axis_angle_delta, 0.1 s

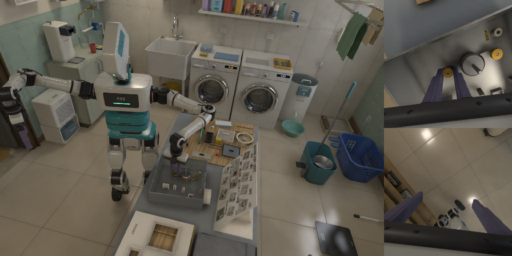R 450 -409 269, 0 0 -100, -82 -58 0, 128. L 429 346 36, 0 0 -100, 35 94 0, 25. Base. Camera 1364 372 1105, -79 4 -61, 0 100 7

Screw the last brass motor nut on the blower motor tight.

right position: 0.0 0.0 0.0
left rotation: 0.00 0.00 -1.00 3.0; gripper: 0.0
base: 0.0 0.0 0.0
